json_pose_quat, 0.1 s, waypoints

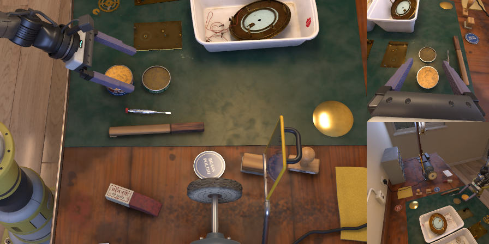R 341 154 57, 75 0 -66, 0 -100 0, 80. Camera 515 -478 1146, -5 42 -91, 100 1 -5
{"arm": {"position": [0.341, 0.154, 0.057], "rotation": [0.000, 0.912, 0.000, 0.410], "gripper": 0.080}}

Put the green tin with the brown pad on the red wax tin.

{"arm": {"position": [0.374, 0.158, 0.042], "rotation": [-0.028, 0.918, 0.064, 0.389]}}
